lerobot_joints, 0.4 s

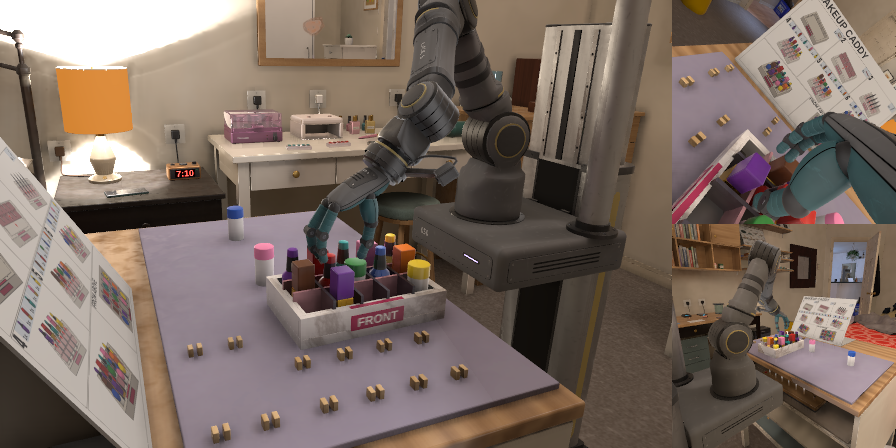R joints 7 28 52 107 -78 45 89, 493 243 117, 9 -3 -100, 100 2 9, 45, tips 12 11 105, 18 69 106, 4 68 105. Torso joints 471. Base. Camera 767 843 377, -38 -87 -32, -92 39 2
{"j1.pos": 7.3, "j2.pos": 27.5, "j3.pos": 52.2, "j4.pos": 107.2, "j5.pos": -78.2, "j6.pos": 45.0, "j7.pos": 88.9, "grip.pos": 56, "thumb_x.pos": 12.3, "thumb_y.pos": 10.7, "thumb_z.pos": 104.7, "index_x.pos": 18.0, "index_y.pos": 68.7, "index_z.pos": 105.6, "middle_x.pos": 3.7, "middle_y.pos": 68.3, "middle_z.pos": 105.4, "t1.pos": 471.4, "forward.pos": 0.0, "left.pos": 0.0, "turn_left.pos": 0.0}

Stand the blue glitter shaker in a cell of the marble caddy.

{"j1.pos": 27.1, "j2.pos": 18.2, "j3.pos": 54.0, "j4.pos": 113.9, "j5.pos": -66.4, "j6.pos": 30.8, "j7.pos": 71.3, "grip.pos": 57, "thumb_x.pos": 12.5, "thumb_y.pos": 10.0, "thumb_z.pos": 104.7, "index_x.pos": 18.0, "index_y.pos": 68.5, "index_z.pos": 105.6, "middle_x.pos": 3.8, "middle_y.pos": 68.5, "middle_z.pos": 105.4, "t1.pos": 471.3, "forward.pos": 0.0, "left.pos": -0.2, "turn_left.pos": 0.0}
